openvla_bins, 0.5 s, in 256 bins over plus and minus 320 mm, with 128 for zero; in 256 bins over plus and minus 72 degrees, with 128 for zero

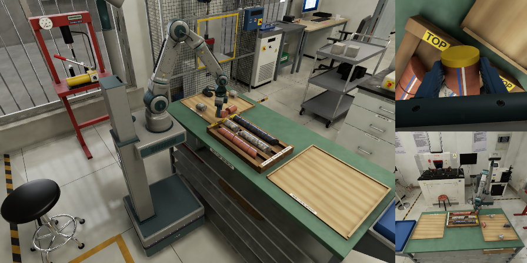R 135 -118 1431, 1 80 60, 25 -59 77, 49. Base. Camera 886, -1 -80 -60

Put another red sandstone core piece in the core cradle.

130 139 114 129 176 164 88 128 128 128
